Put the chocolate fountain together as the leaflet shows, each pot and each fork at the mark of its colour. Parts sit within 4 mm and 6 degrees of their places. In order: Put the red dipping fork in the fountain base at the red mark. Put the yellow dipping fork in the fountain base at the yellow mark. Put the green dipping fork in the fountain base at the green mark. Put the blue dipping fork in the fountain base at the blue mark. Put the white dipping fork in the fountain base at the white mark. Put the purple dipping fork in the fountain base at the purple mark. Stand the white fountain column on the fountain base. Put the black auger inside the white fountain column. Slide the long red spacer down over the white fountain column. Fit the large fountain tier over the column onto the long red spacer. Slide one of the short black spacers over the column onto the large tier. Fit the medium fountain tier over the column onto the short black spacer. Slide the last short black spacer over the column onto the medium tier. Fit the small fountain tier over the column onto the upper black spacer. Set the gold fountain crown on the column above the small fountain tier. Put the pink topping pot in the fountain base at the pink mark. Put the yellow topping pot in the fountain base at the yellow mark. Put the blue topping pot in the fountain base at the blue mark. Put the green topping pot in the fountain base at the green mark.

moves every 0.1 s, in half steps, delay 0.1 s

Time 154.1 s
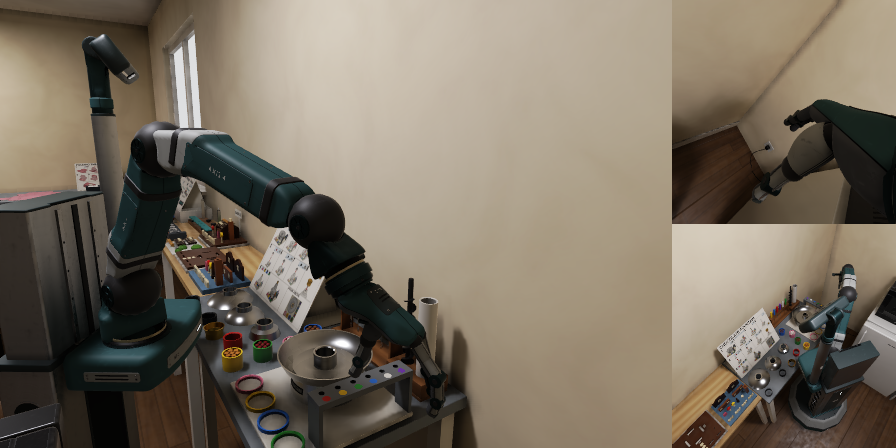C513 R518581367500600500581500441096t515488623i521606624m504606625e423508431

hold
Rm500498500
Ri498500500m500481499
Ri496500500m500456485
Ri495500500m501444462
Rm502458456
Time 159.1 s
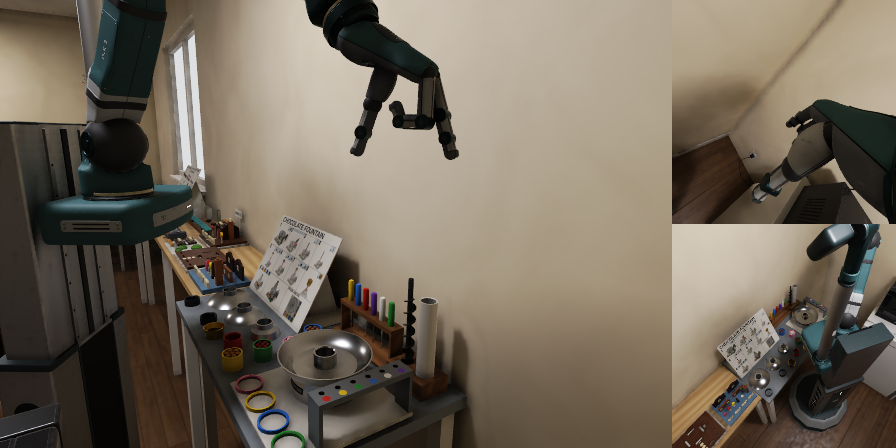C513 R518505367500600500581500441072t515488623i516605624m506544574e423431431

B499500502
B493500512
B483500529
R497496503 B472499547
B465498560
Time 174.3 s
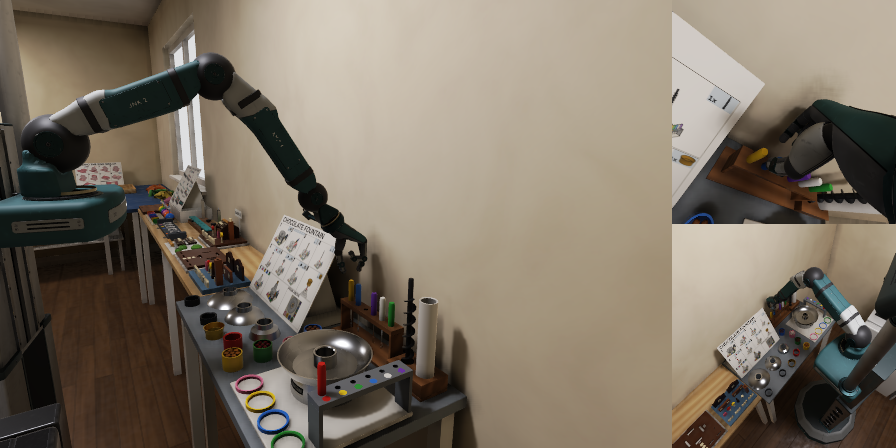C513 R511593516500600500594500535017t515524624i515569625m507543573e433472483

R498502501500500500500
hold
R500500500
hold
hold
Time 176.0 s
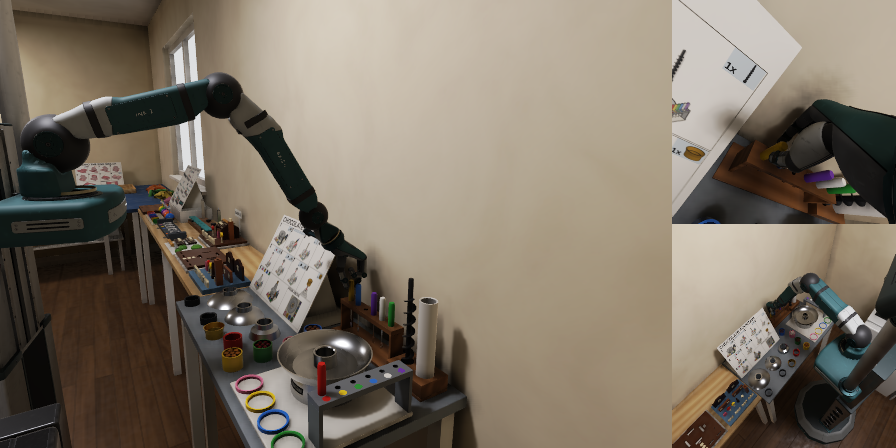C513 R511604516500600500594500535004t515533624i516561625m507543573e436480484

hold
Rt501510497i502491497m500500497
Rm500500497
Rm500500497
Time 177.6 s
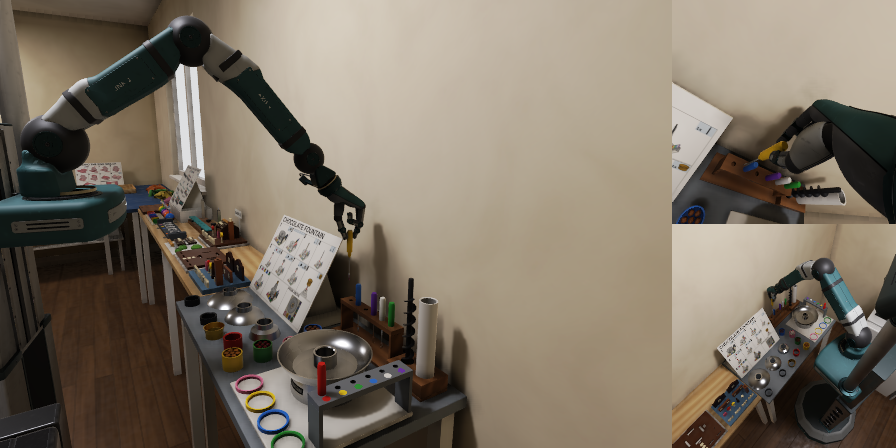C513 R507567507501600500595499531003t515534624i516560625m507544563e422452476

R466524395501516502500
R468526395498518501500
R470524394500518500500
R473522391500520500500
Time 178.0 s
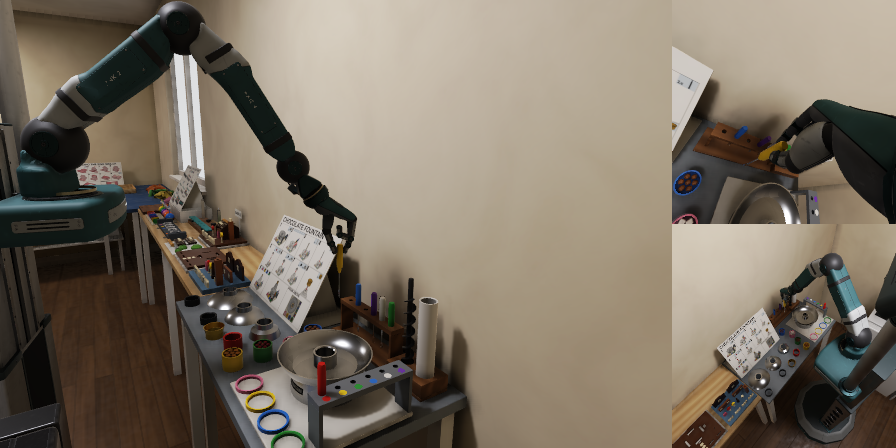C513 R501572486500600500598499518003t515534624i516560625m507544563e422449467

R476520389498520501500
R482518387498522501500
R486516385500522500500
R490512386500524500500
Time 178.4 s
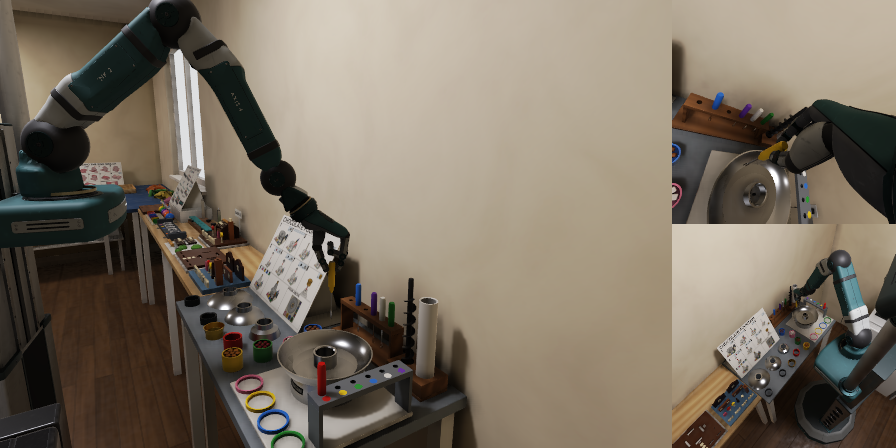C513 R497576464501600500600499503003t515534624i516560625m507544563e422448458

R494510384498522501500
R502506383498522501500
R508502383500522500500
R511500384500524500500
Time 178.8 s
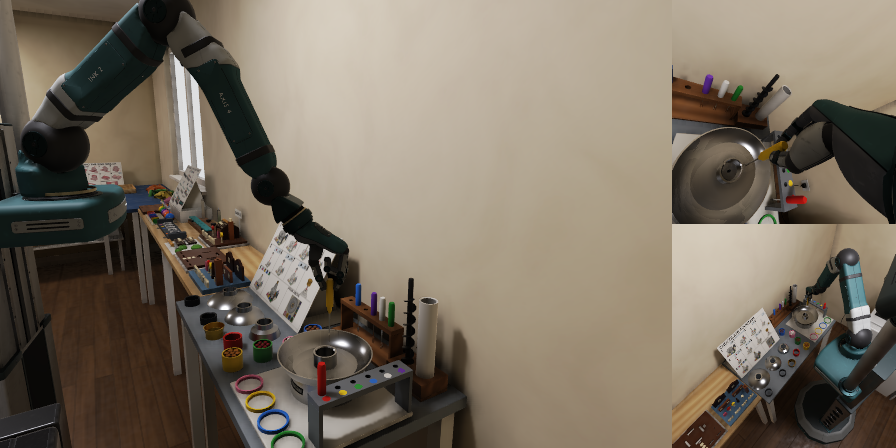C513 R497577441500600500599500486003t515534624i516560625m507544563e423449447

R512498386500522500500
R511500391498520501500
R510506399498516501500
R508516426500512500500
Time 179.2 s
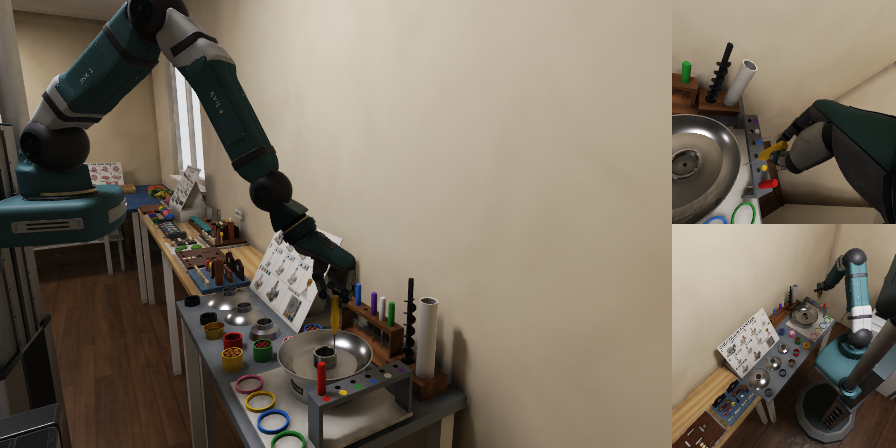C513 R499578419500600500596500472003t515534624i516560625m507544563e423452437

R505520457500508500500
R501514480t502509497
hold
hold
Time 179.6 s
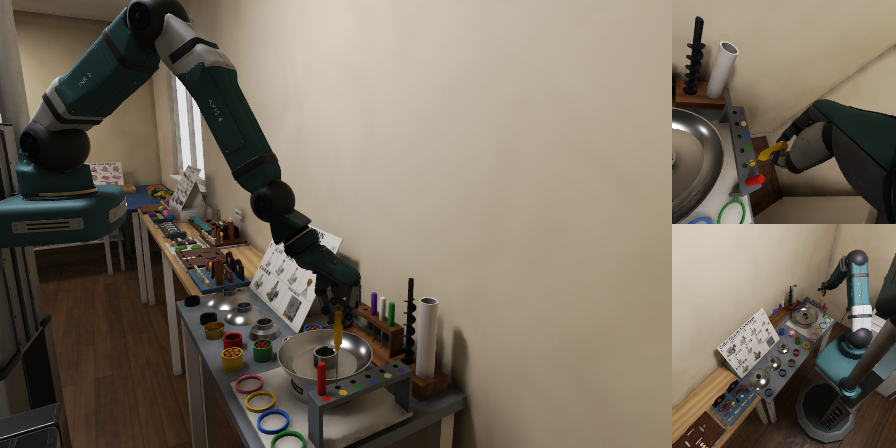C513 R500581414500600500595501469003t516534624i516560625m507544563e425455434

hold
hold
R502502499
R501504497
R501504497
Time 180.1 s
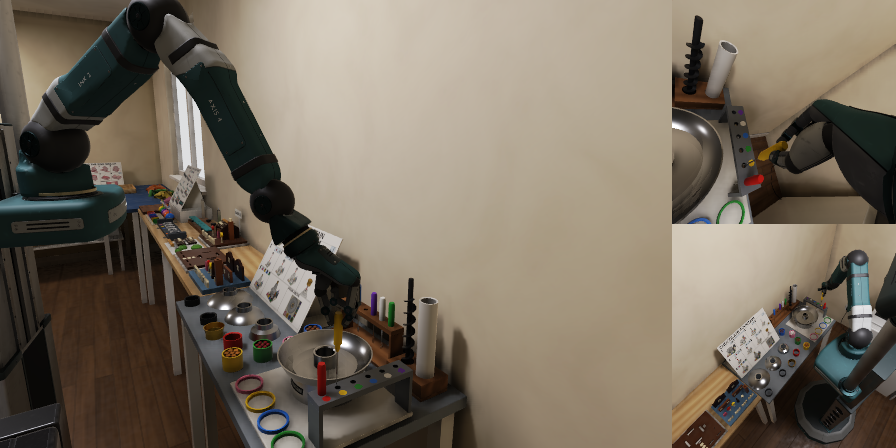C513 R500581414500600500595500469003t516534624i516560625m507544563e425456434

R501504497
R502506499
R502510499
R500510500
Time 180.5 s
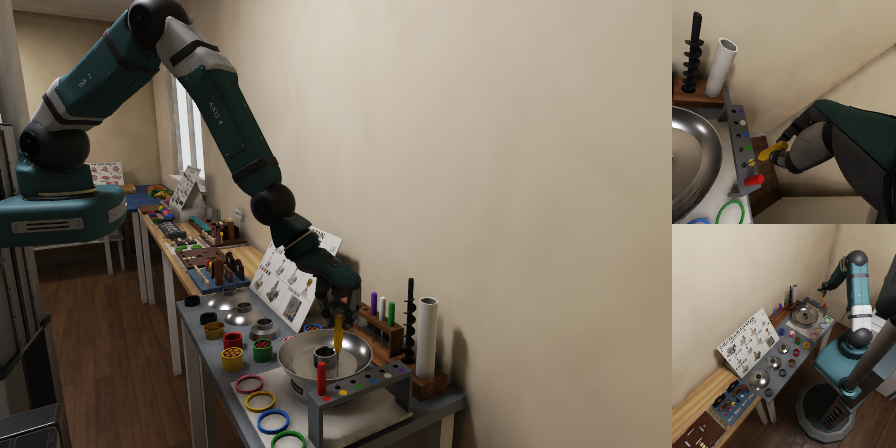C513 R501583413500600500595500469003t516534624i517560625m507544563e426457434

R500508500
hold
hold
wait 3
R500514500499500498500
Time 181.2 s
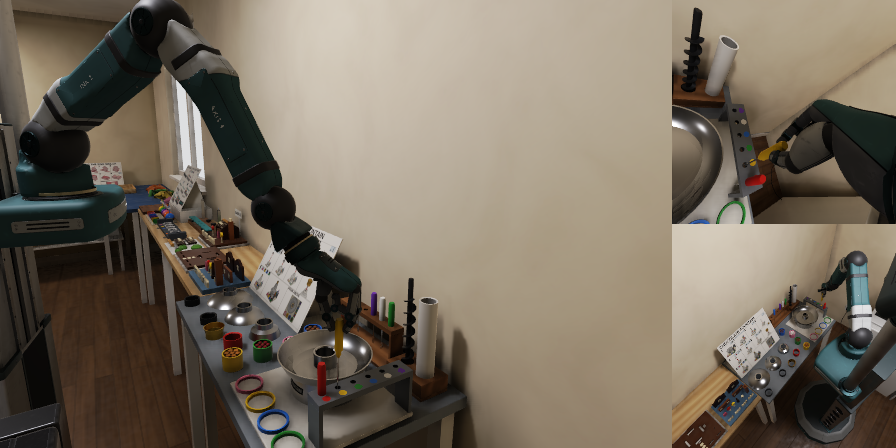C513 R501584413500600500595500469003t516534624i516560625m507544563e426457434

R498530501
R498548501499500498500
R498556501499500498500
R496562501
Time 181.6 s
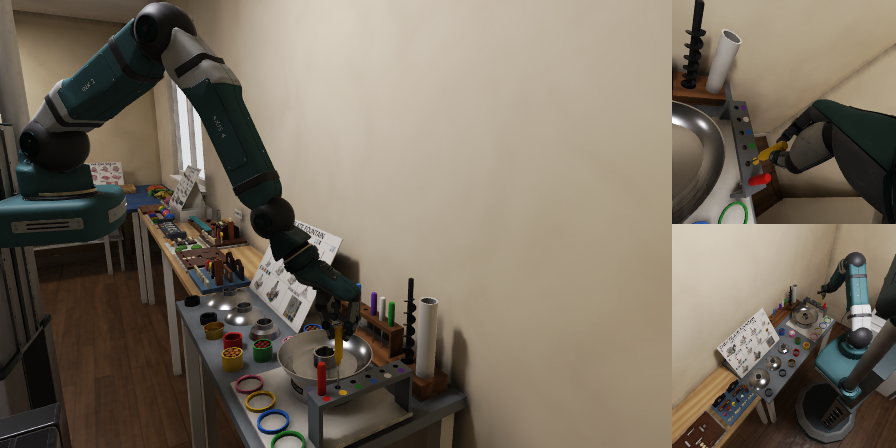C513 R500591413501600500595499469003t516534624i517560625m507544563e430463433

R498560501499500496500
R498548501
R498532501
R498514501
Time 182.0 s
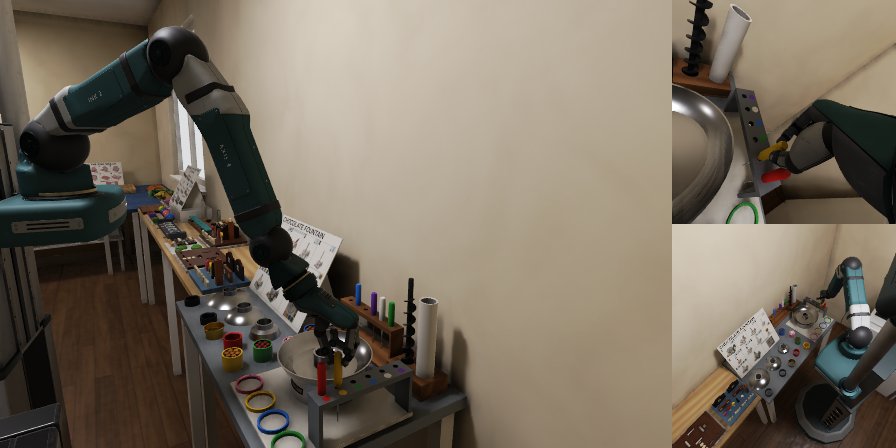C513 R500602414502600499595498469003t516534624i517560625m507544563e433471431

hold
hold
R500500500
Rt501507498i500493498
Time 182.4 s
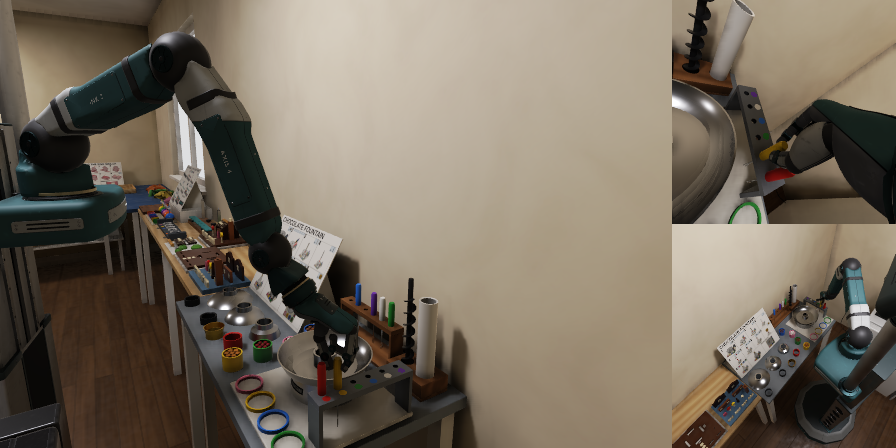C513 R500603414502600499595497469003t516534624i517560625m507544563e434472431

R500502500t500502499i500498499
Rt500499500i500501500
R500502500t500497500i500503500
Rt500495500i500505500
Rt500491500i500508500m500501503
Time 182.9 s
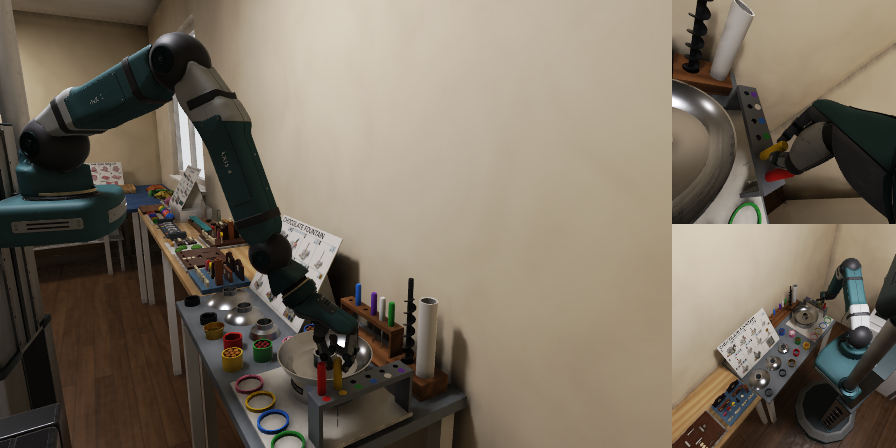C513 R500603414502600499595497469006t516532624i516562625m507544563e434472431

R500498500t500493500m500500506
R500480500i499504501
R500456500t500499501m499500506
R500428500i499500500m499499505
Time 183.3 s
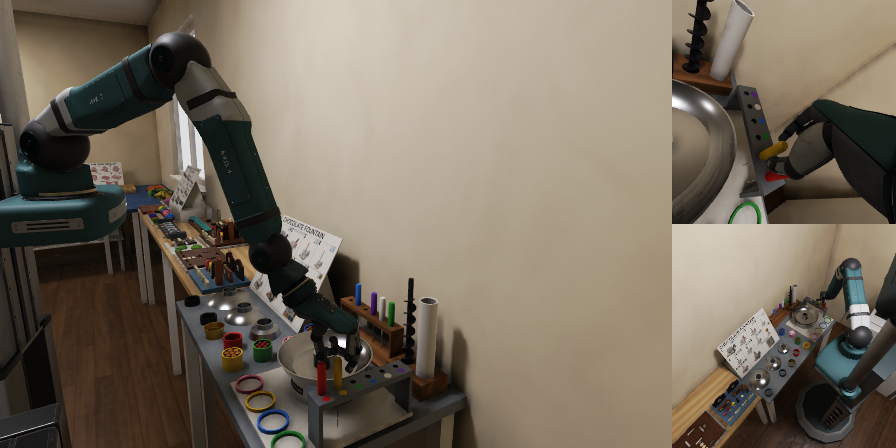C513 R500601414503600499595497469017t515525624i516569625m507544569e432469432

R503412507500498500500m500500502
R519426538500492500500m500500502
R538452571501484502500m500500502
R551474592501480502500
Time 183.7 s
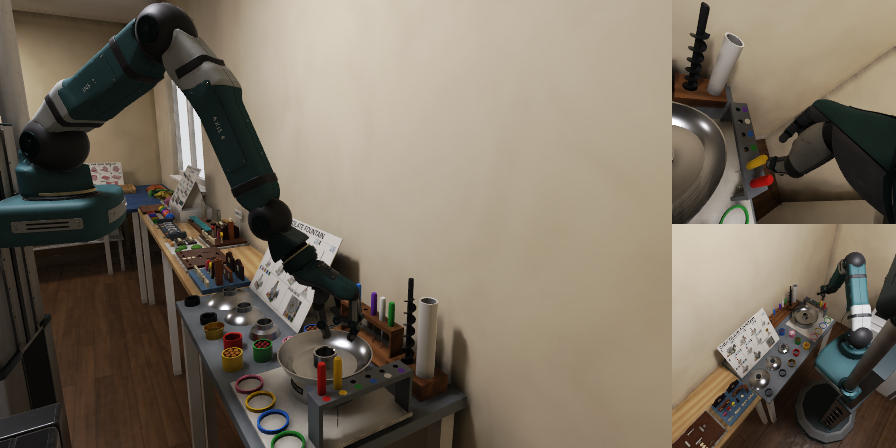C513 R502585418503600499596497472017t515525625i515569625m506544572e428459437

R555484599501480502500
R552490600501480502500
R552490602501480502500
R552490602500482500500
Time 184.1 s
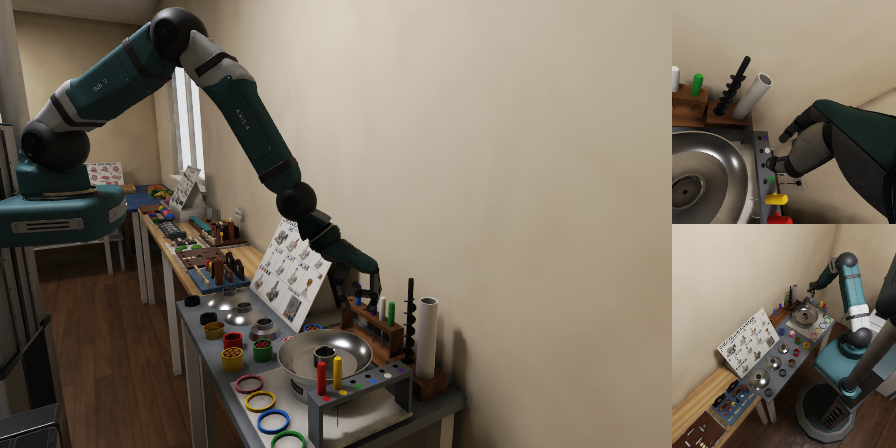C513 R513582438501600499599499487017t515525625i515569625m506544574e431460447

R552490602500482500500
R552490602500482500500
R552492602500484500500
R551504598500484500500
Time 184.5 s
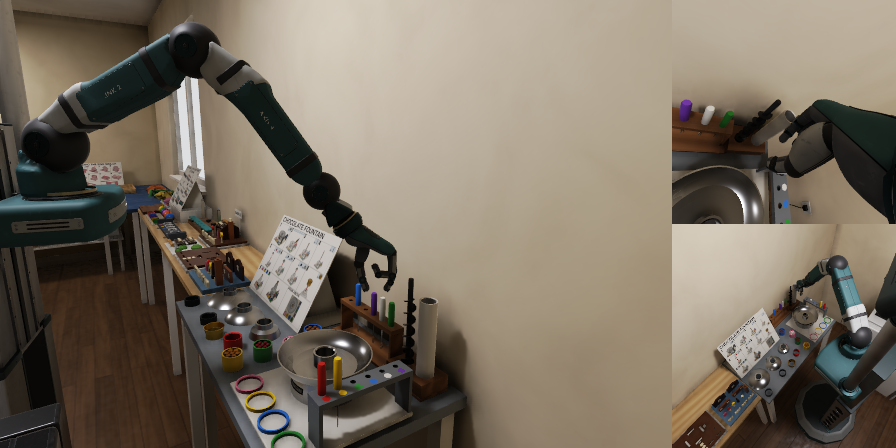C513 R523580456501600499600499499017t515525625i515569625m506544574e433463454

R547518589500486500500
R536540570500490500500
R525556548502494499500
R513556527
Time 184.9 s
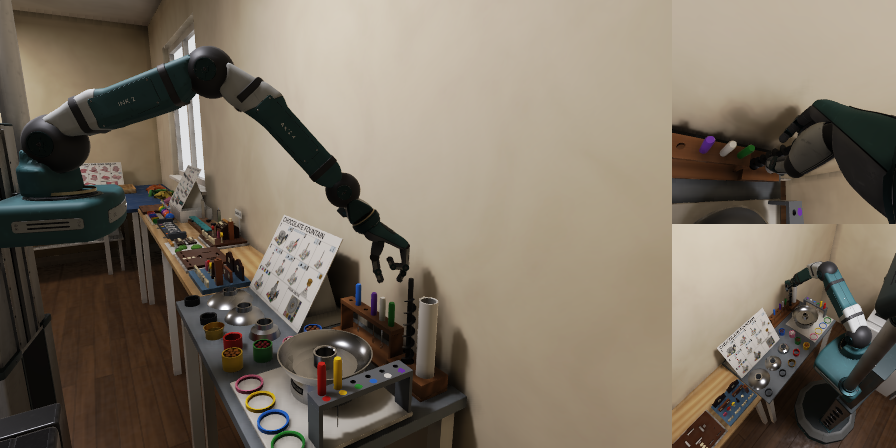C513 R532586475500600500600500509017t515525625i515569625m506544574e439476463

R505542513
R500524506499498498500
hold
R500500500500500500500
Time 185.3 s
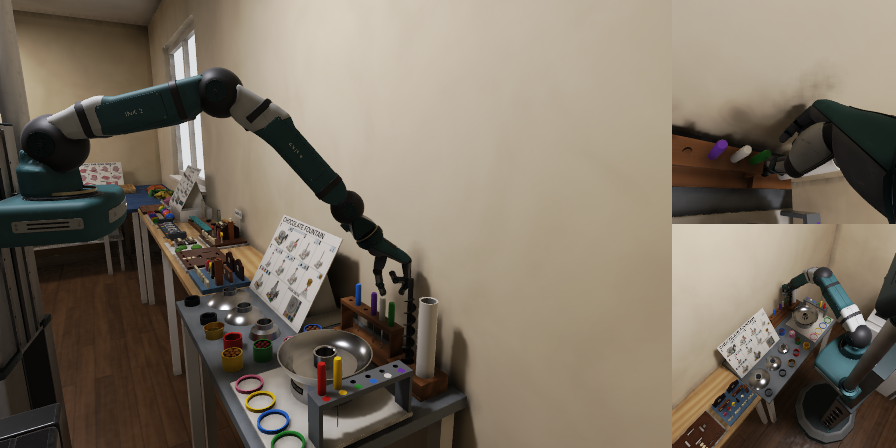C513 R534593477500600500599500511017t515525625i515569625m506544574e441481464

hold
hold
hold
R502526499t500506499i500496500
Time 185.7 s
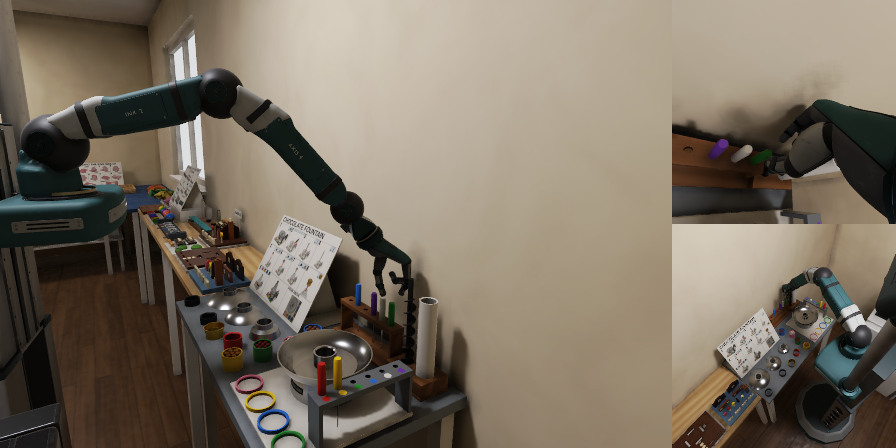C513 R534593477500600500599500510017t515525625i515569625m506544574e441481464

R501550497
R499556498t500506500i500496500
R500540500i500495500
R498522501t499503500
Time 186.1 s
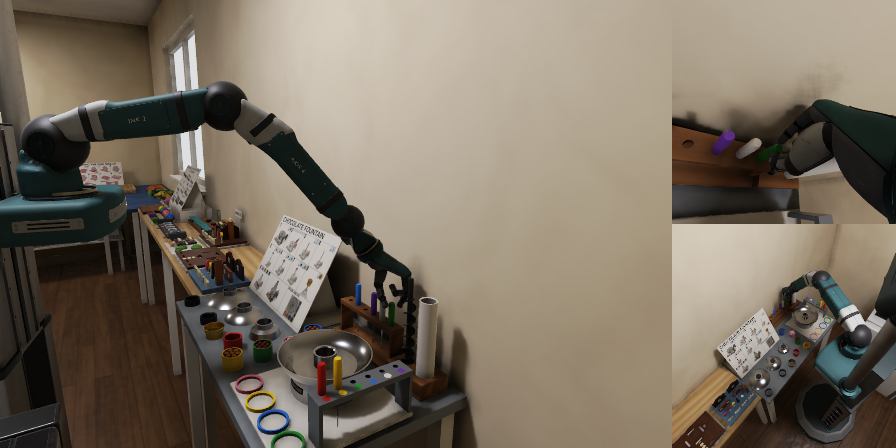C513 R534603477500600500599500510008t516531624i515565625m506544574e442489464

Rt499504500i500495500
Rt500505500i501495500
Ri500495500
Rt500502499i500497499
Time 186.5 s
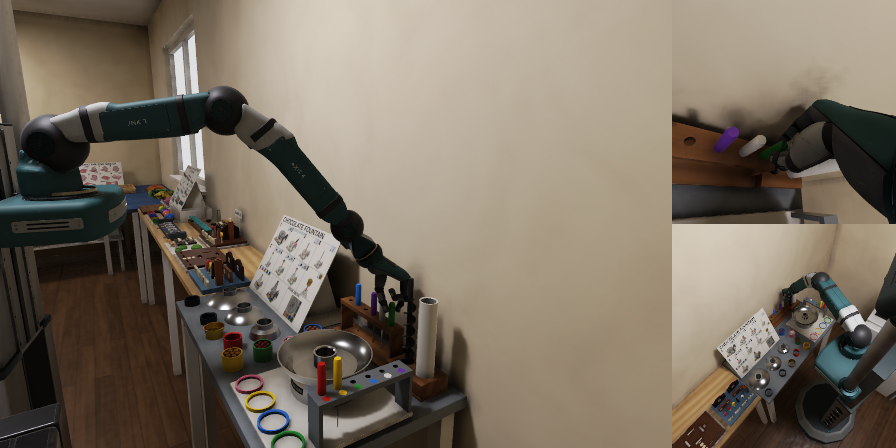C513 R534604477500600500599500510004t515534625i516561626m506544574e443489464

Rt501506498i501494498m500500498
Rt501510496i502491496m500500497
hold
Rt501511497i502490497m500500497
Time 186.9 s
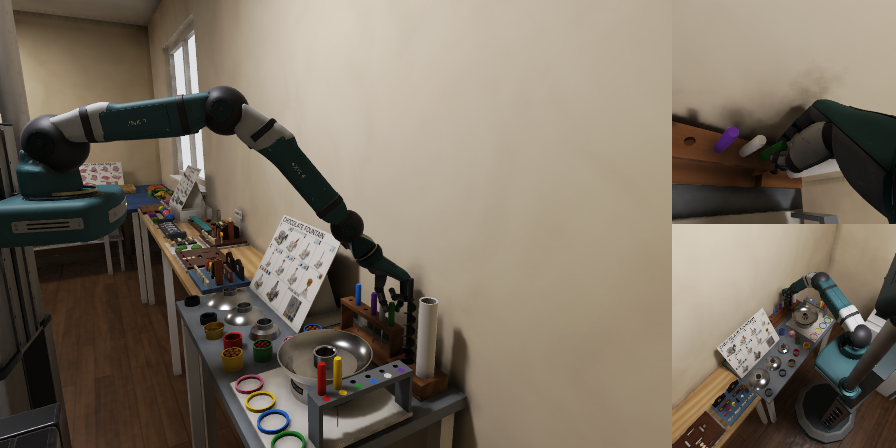C513 R534604477500600500599500510003t515534624i516560625m506544572e443489464

Ri501490497m500500497
R502496499m500500497
R502482499m500500497
R500460500
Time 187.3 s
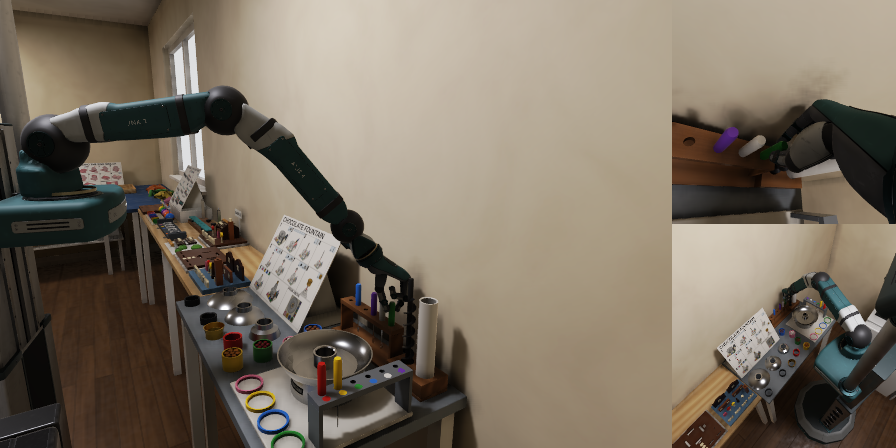C513 R534602477500600500599500510002t515535624i516560625m506544568e442488464

R498436501m500500497
R498418501
R500406500m500500497
R500402500
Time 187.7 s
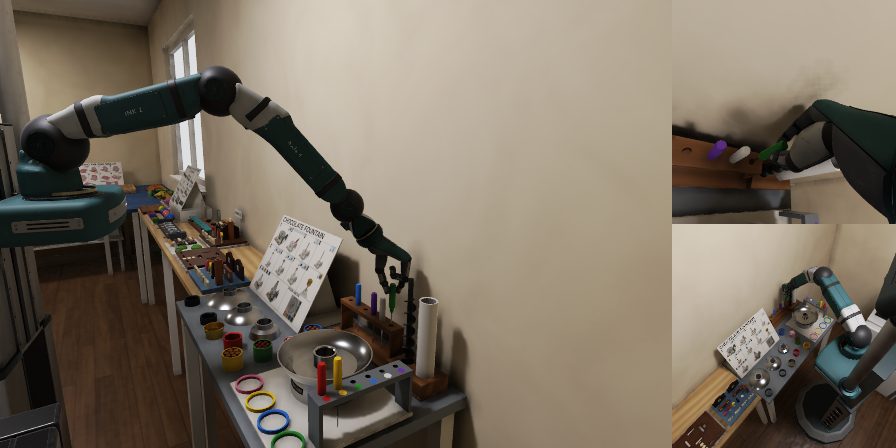C513 R534587477500600500599500510002t515535624i516560625m506544565e439476464

R500398500
R497402493m500501498
R484430465500506500500
R469466432500512500500
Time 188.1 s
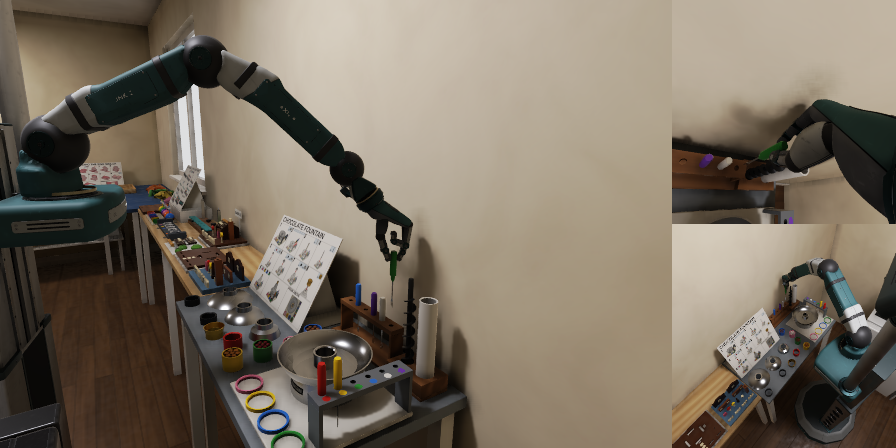C513 R533568475501600500600499509003t515535624i516560625m507545563e433463462

R461498410501514502500
R459512404501516502500
R456520403500516500500
R457520401500516500500
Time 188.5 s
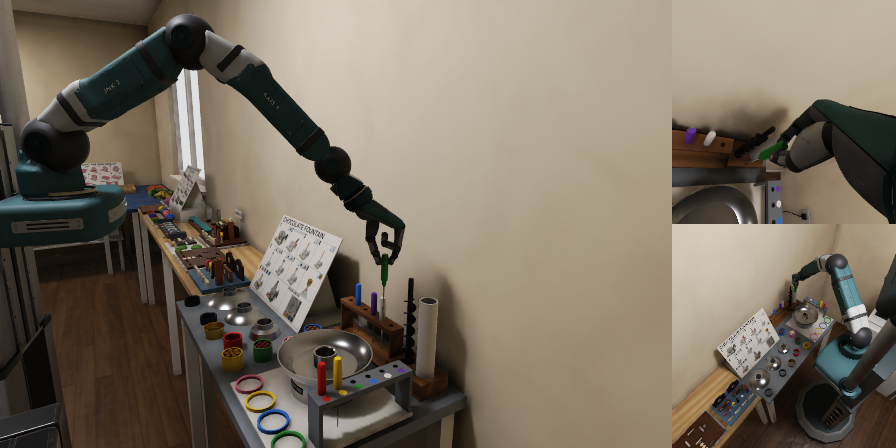C513 R524569456501600500600499497003t515535624i516560625m507545562e429457454

R456522399500518500500
R456520399500518500500
R455520401498518501500
R456520403499518503500
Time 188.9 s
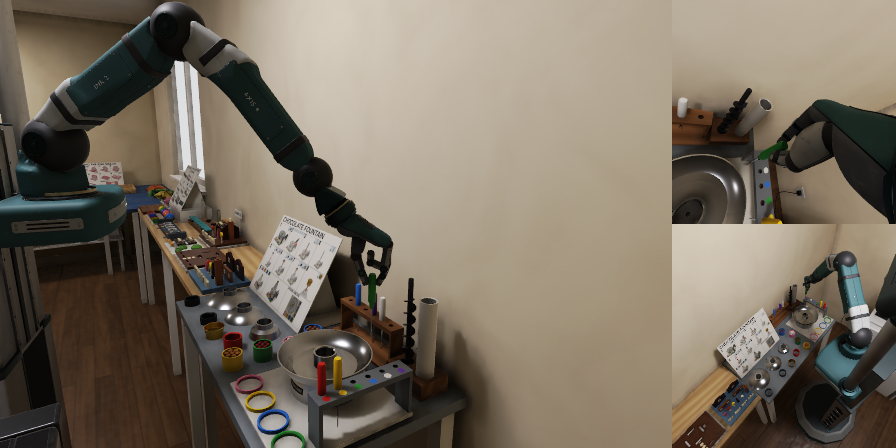C513 R515573436501600500599499485003t515535624i516560625m507545562e427455445

R459524406501518502500
R464526418500516500500
R475528441500510500500
R484526465498506501500
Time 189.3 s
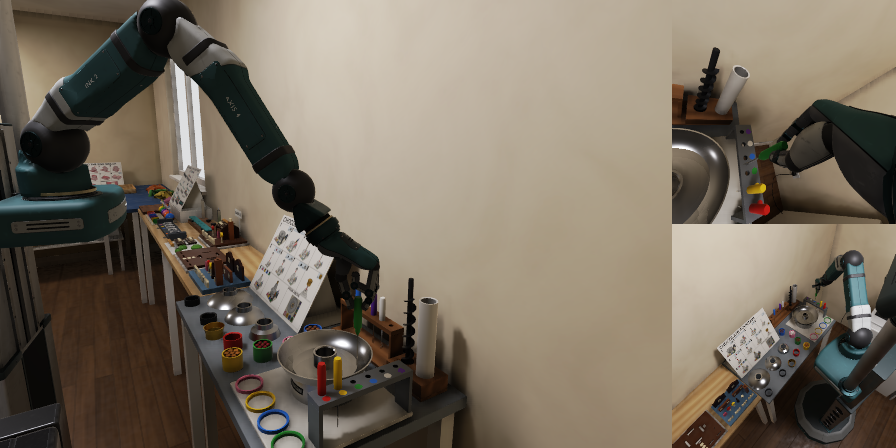C513 R508578420500600500597500474003t515535624i516560625m507545562e427457438

R493518483
hold
hold
hold
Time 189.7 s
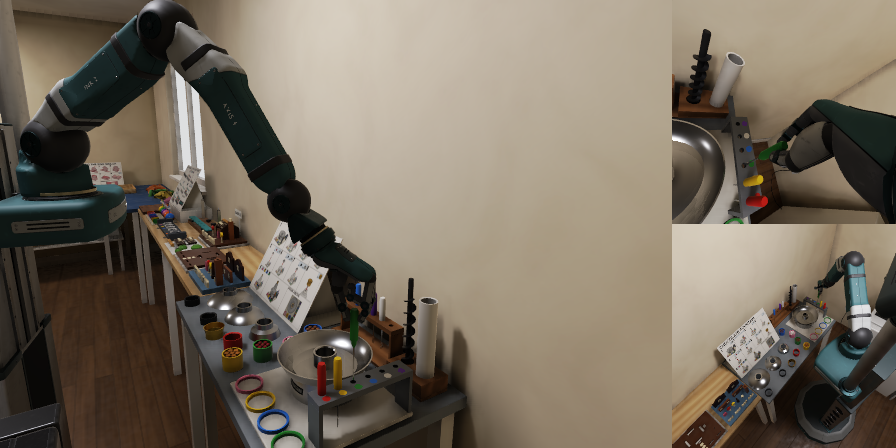C513 R507581418500600500596500473003t515535624i516560625m507545562e427458437

hold
R500502500
R500506500
R500508500
R500508500
R500508500
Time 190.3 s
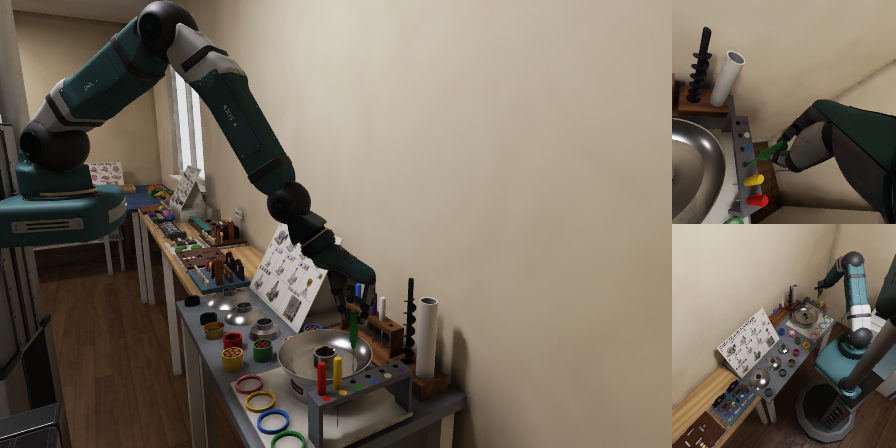C513 R507582418500600500596500473003t515535624i516560625m507545562e428459436

R500508500
hold
R501502502
hold
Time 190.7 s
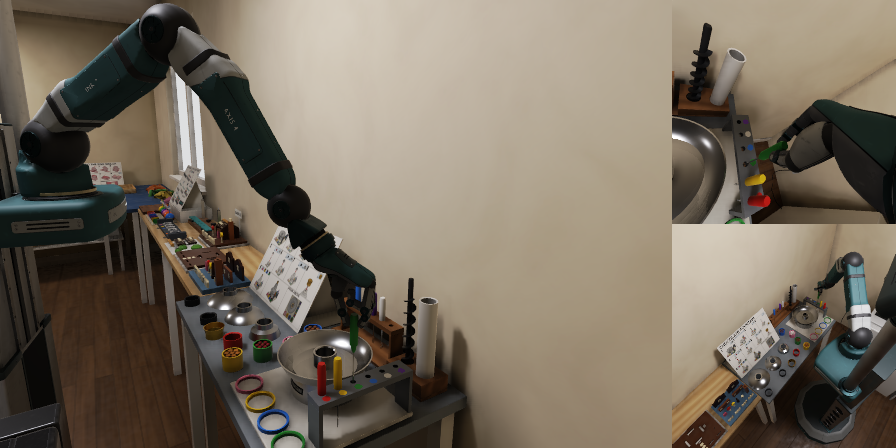C513 R507583418500600500596500473003t515535624i516560625m507545562e428460436

R500500500
hold
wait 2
R500514500
R500530500
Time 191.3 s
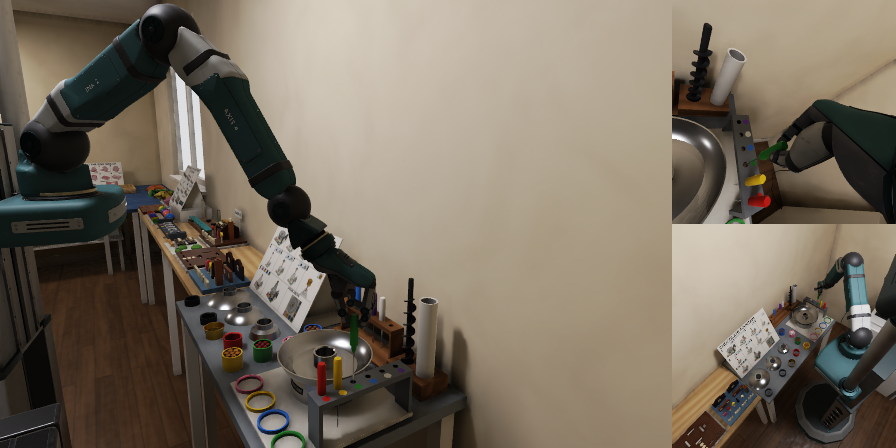C513 R508584418500600500596500473003t515535624i516560625m507545562e429460436

R500548500
R500556500
R498562501
R498558501
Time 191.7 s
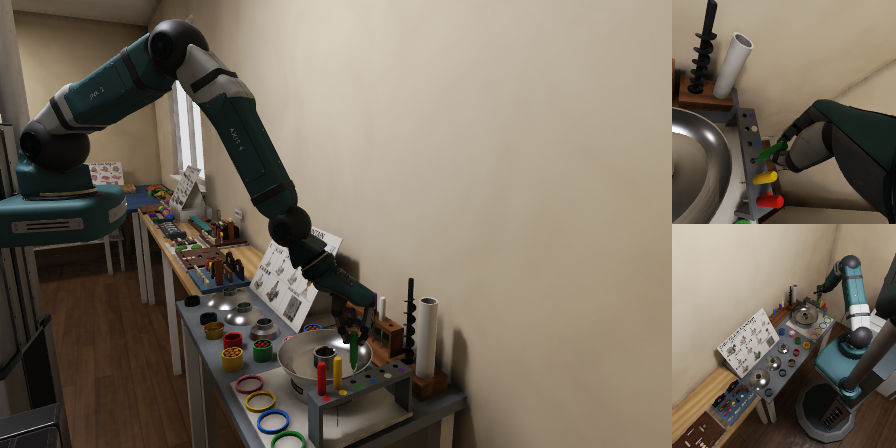C513 R507595418500600500596500473003t515535624i516560625m507545562e433468435

R498546501
R500532500500502500500
R500516500
hold
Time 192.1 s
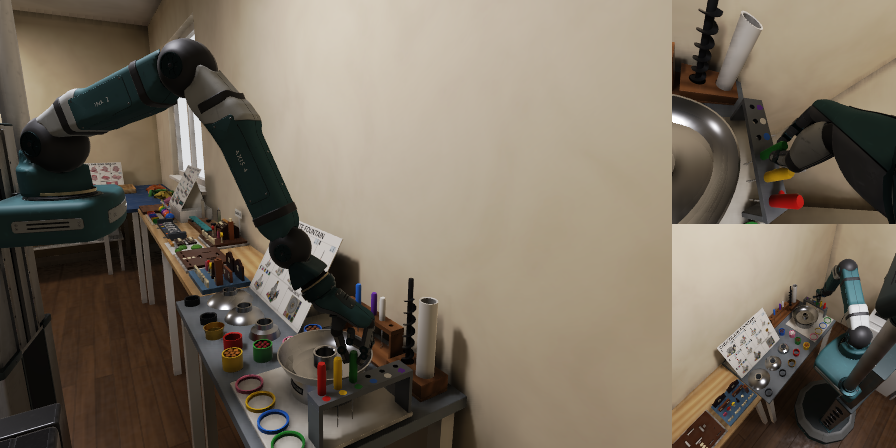C513 R507603418500600500596500472003t515535624i516560625m507545562e436474434

R498500501500500500500
hold
R500500500t500508498i501492498
R500502500t500503499i500497499
Rt500499500i500501500
R500502500t500497500i500503500
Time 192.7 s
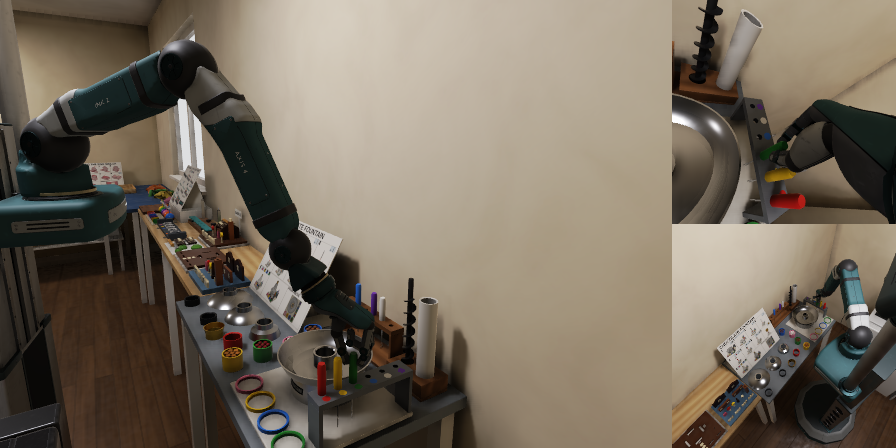C513 R507603418500600500596500472004t515534624i515561625m507545562e436474434

Rt500495500i500505500
Rt500490500i500509500m500499505
R500496500t500492500i500506500m500499504
R500480500t500495500m500499508
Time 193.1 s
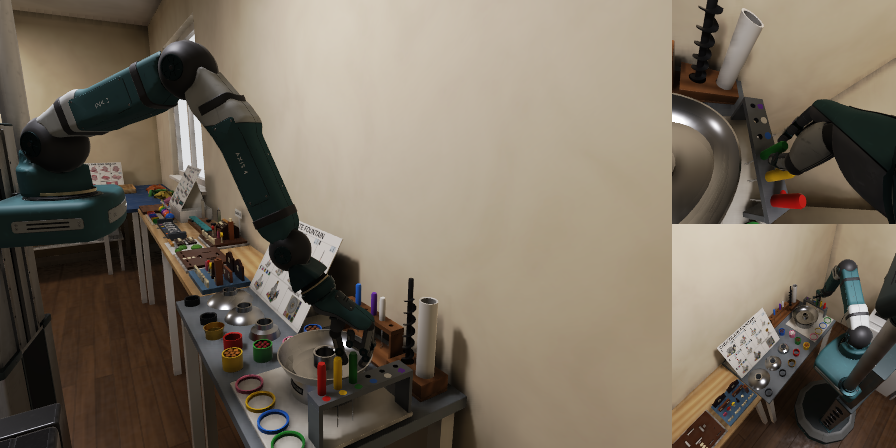C513 R507603418500600500596500472014t515527624i515568625m507544565e436474434

R500458500m500499507
R500430500m500500506
R500416506500498500500m500500502
R503432542500492500500m500500502
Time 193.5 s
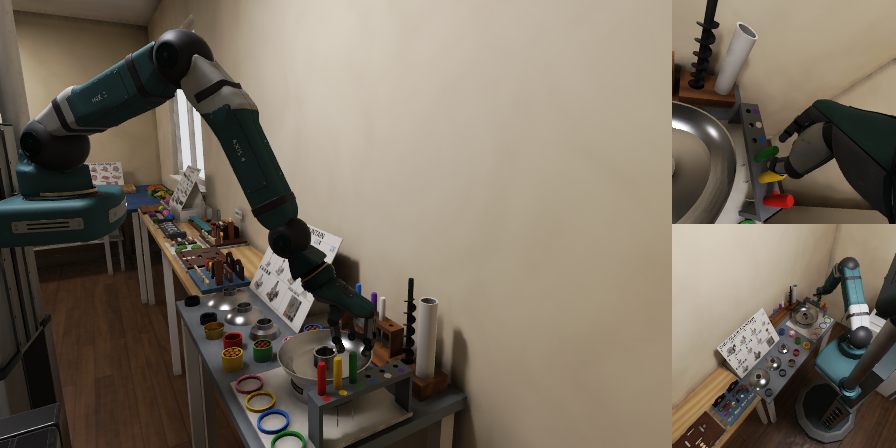C513 R507593418500600500596500473017t515524624i516569625m507543572e431465436

R507462579500486500500
R511488601500482500500
R512500607500480500500
R510504610500478500500
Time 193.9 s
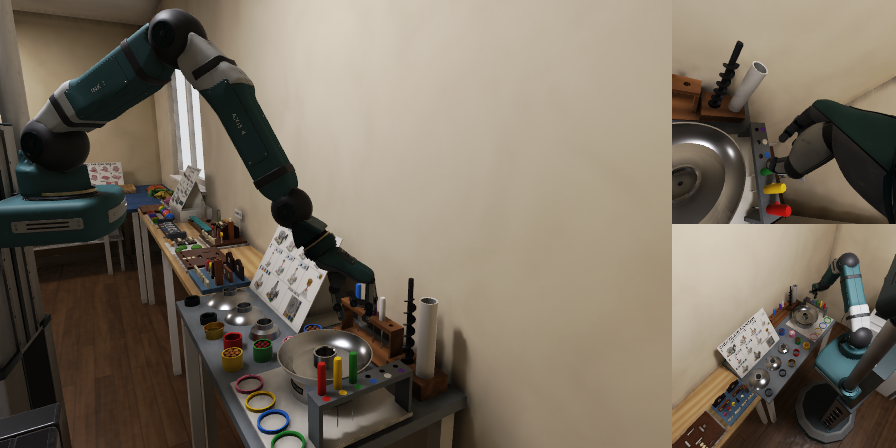C513 R508585431501600500598499481017t515524624i516569625m507543574e430460442

R511506612501478502500
R513506615501480502500
R513506615500480500500
R510506614500480500500
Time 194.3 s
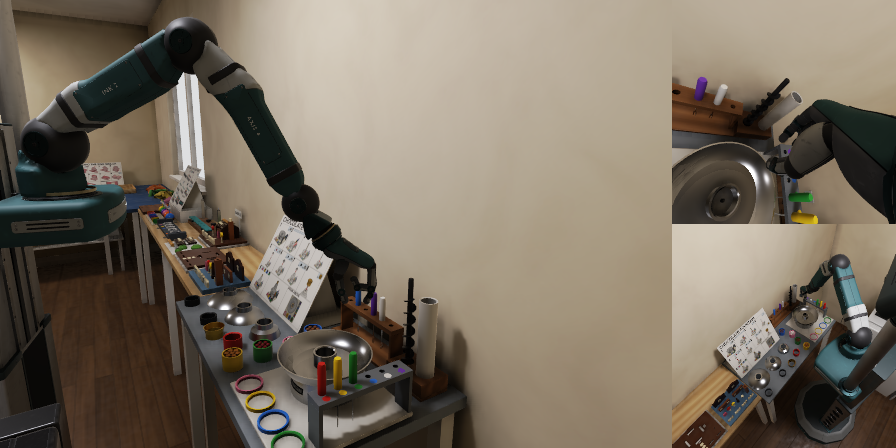C513 R511587456500600500600500498017t515524624i516569625m507543574e432462456

R509506612500480500500
R509504612502480499500
R509504612502480499500
R510504614500480500500
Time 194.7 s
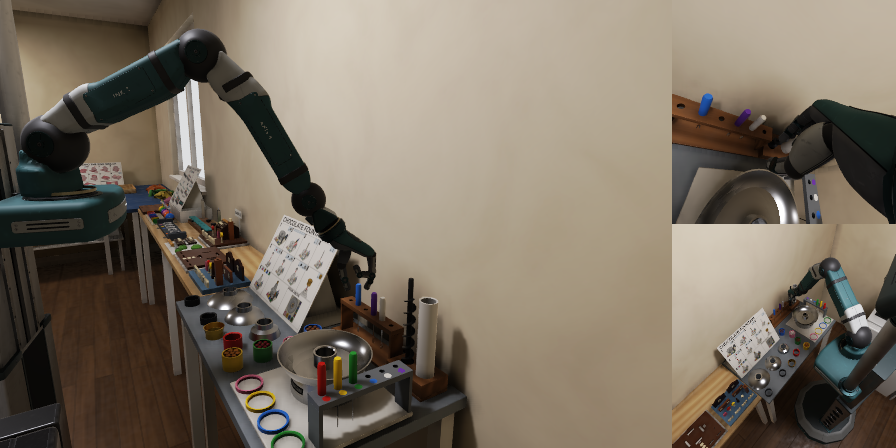C513 R513588479500600500599500513017t515524624i516569625m507543574e433464466

R509506612500480500500
R509510606502482499500
R508514593502486499500
R505520567502490499500
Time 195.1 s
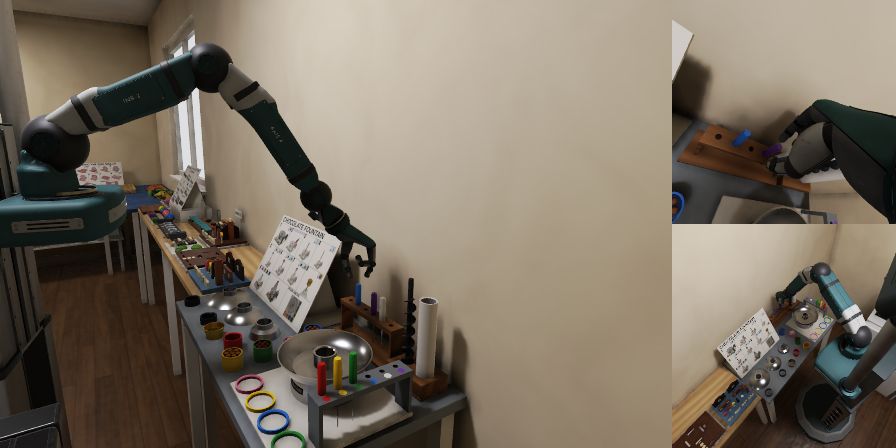C513 R515590501500600500597500526017t515524624i516569625m507543574e434470476

R503522540500494500500
R501514519
hold
R499500503501500497500
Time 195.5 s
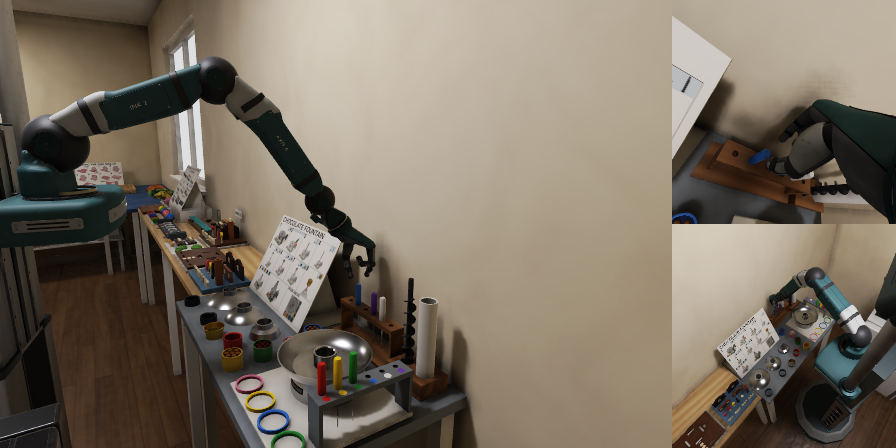C513 R515593508499600500596501530017t515524624i516569625m507543574e435473479

R500500500
hold
hold
hold
R499526498t500505500i499495500
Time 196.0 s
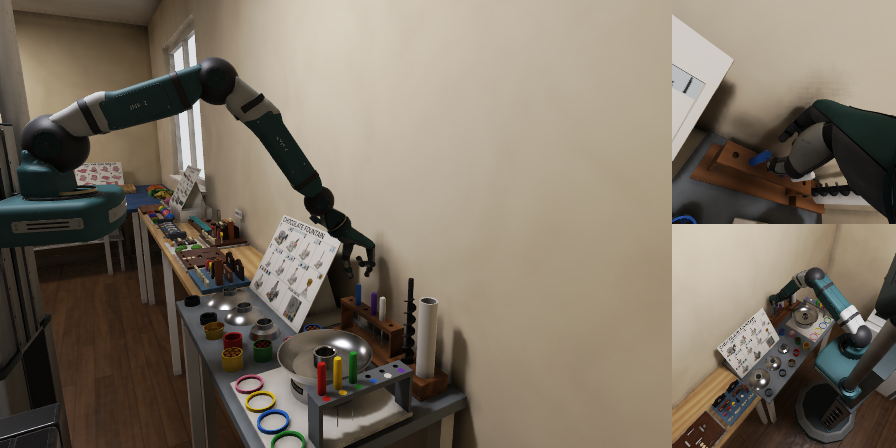C513 R516593508500600500596500530017t515524624i516569625m507543574e435473479

R499552498
R499556498t500505500i500495500
R500540500500500500500t500505500i501494500
R500522500t500504500i501495500
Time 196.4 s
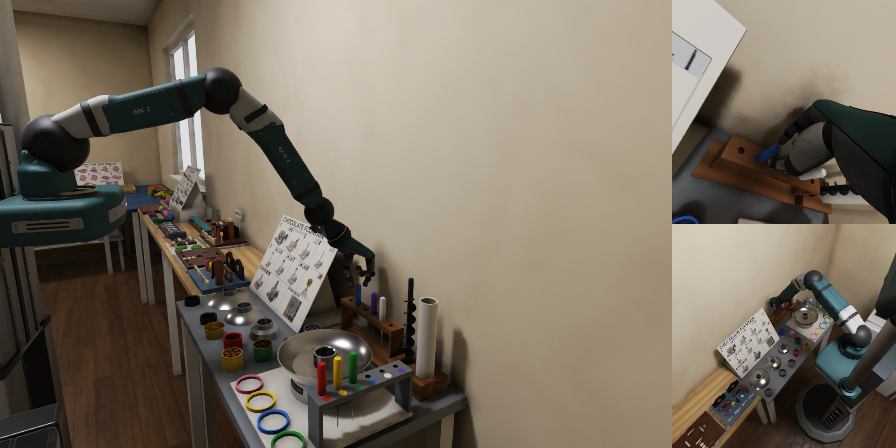C513 R515602508500600500596500529010t515529624i515564625m507543574e437480480

Rt500504500i500495500
Rt500504500i500495500
Rt500501500i500498500
Rt500504498i501496498
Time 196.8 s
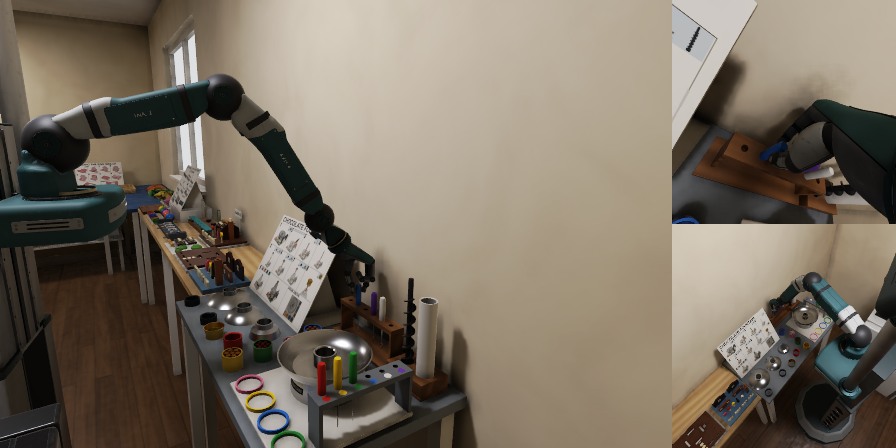C513 R515604508500600500596500530004t515532625i515560626m507543574e437481480

Rt501508497i502492497m500500497
Rt501511496i502490496
Rt501510497m500500497
Rm500500497
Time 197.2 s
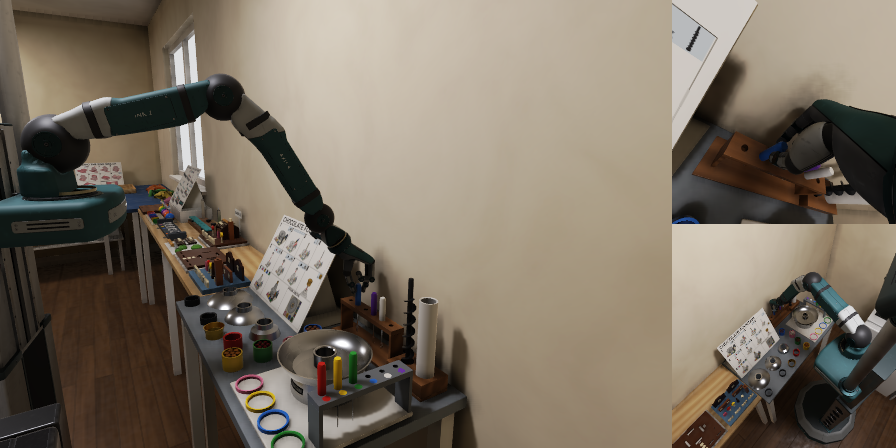C513 R515604508500600500596500530003t515534624i516559625m507543571e437481480

Rm500500497
Rm500500497
hold
R500496500i501491497m500500497
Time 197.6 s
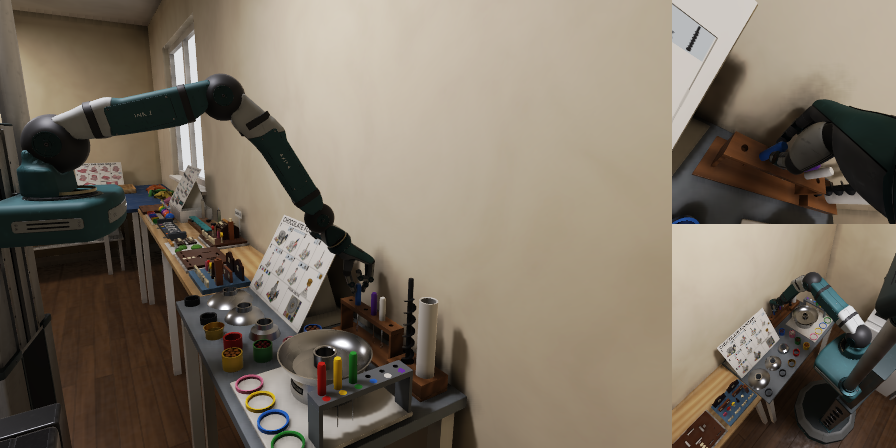C513 R515604508500600500596500529003t515533624i516559625m507544568e437481480

R500480500
R500458500
R500430500m500500497
R499412498
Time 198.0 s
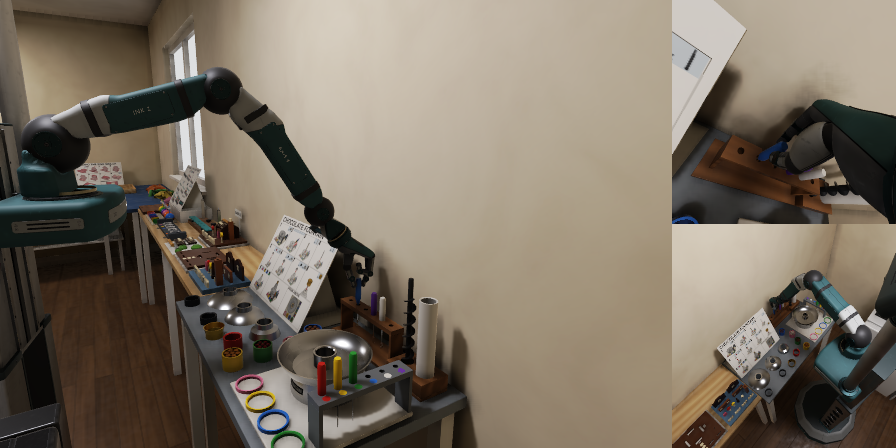C513 R515598508500600500596500529003t515533624i516559625m507544566e436478480

R500400500
R499398498m500501499
R499400487499502503500
R500412468499506503500
